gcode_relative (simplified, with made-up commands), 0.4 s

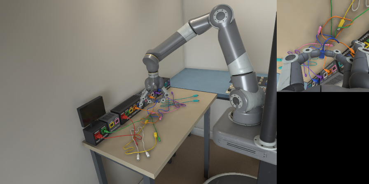R 540 67 92, 3 -4 -100, 80 60 0, 10, tips 0 -19 157, 30 98 175, 0 14 159, -30 97 176. Base. Camera -143 940 653, 63 -67 -40, -76 -64 -13

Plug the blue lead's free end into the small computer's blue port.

G91 G1 X31.9 Y11.8 Z-16.4 A-1.4 B-1.4 C38.7 S0.0
